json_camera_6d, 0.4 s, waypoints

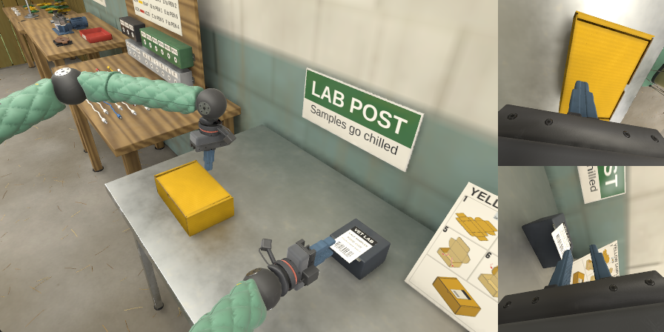R 195 200 849, 81 -32 49, 2 -82 -57, 30. L -128 -1 1093, -10 85 52, -82 22 -53, 0. Base. Camera 787, -1 -81 -59
{"right": {"position": [0.195, 0.200, 0.849], "rotation": [-0.589, -0.469, 0.659, 0.022, -0.824, -0.567], "gripper": 0.030}, "left": {"position": [-0.128, -0.001, 1.093], "rotation": [0.565, 0.479, -0.672, -0.819, 0.225, -0.528], "gripper": 0.000}, "base": [0.000, 0.000, 0.000]}

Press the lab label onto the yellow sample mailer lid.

{"right": {"position": [0.211, 0.232, 0.882], "rotation": [-0.588, -0.469, 0.659, 0.021, -0.824, -0.567], "gripper": 0.030}, "left": {"position": [-0.128, -0.001, 1.094], "rotation": [0.565, 0.479, -0.672, -0.819, 0.224, -0.529], "gripper": 0.000}, "base": [0.000, 0.000, 0.000]}
